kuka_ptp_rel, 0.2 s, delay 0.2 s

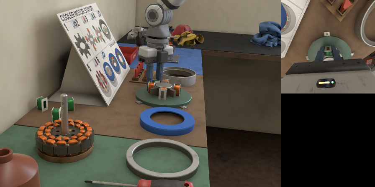R joints 32 45 96 0 39 21, 545 -306 41, 0 -1 -100, -80 -60 0, 27. Torso joints 481. Camera 581 747 382, 1 -94 -34, -100 -2 5

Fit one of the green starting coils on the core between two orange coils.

PTP_REL {A1 0.01, A2 0.02, A3 -0.11, A4 0.01, A5 0.10, A6 -0.02}
GRIP(13.1)
